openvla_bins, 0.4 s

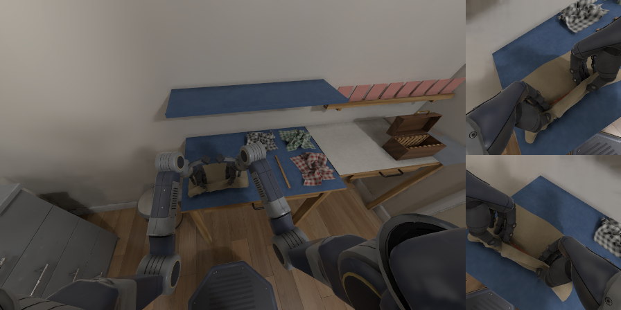R -15 117 700, -18 87 47, -26 -50 83, 6, tips 15 36 124, 21 58 125, 4 56 125, -12 62 121, -27 54 109. L -128 130 687, 27 82 51, 3 53 -85, 7, tips 16 -36 124, 20 -57 125, 4 -59 125, -13 -57 121, -27 -56 109. Base. Head -9 49. Camera 1442, 0 -66 -75

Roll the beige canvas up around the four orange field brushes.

127 123 132 105 130 126 7 128 128 128 128 128 128 128 128 128 128 128 128 128 128 128 127 124 130 105 131 126 19 127 129 129 128 126 129 128 129 129 128 127 128 128 124 128 128 128 128 128 128
